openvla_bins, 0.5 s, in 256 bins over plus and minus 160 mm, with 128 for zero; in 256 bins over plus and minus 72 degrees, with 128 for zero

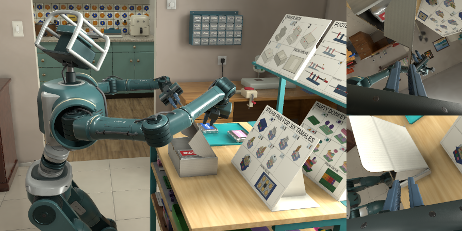R 137 24 1510, -20 57 80, 96 26 5, 16. L 16 -54 1813, 29 52 -80, 78 -62 -13, 16. Base. Camera 739, 2 -95 -31

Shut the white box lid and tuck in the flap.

142 118 146 138 111 121 37 146 114 126 104 131 136 37 128 128 128
